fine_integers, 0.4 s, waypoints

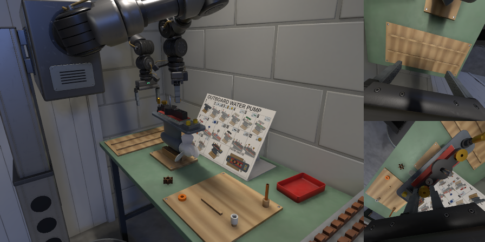R 446 -99 300, 0 0 -100, 49 87 0, 26. L 469 250 213, 0 0 -100, -100 -4 0, 110. Base. Camera -77 -959 560, 50 80 -34, 84 -54 -3
44625,-9900,30027,7985,30347,34,2648,46873,25009,21257,22589,-21802,57,11000,0,0,0

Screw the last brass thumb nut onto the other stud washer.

45016,-8317,28208,6049,30819,-7,1844,46845,24995,21319,22572,-21916,-54,11000,-4,-4,11
